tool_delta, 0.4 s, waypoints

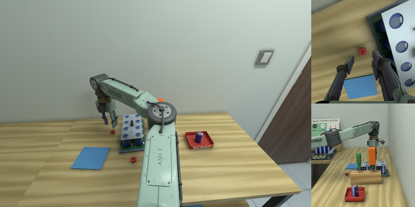R -257 469 558, 1 100 0, 97 -1 -26, 44. Base. Camera 553, 0 52 85, 100 0 0

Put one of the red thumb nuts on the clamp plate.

R503499562501500506500 B500500500
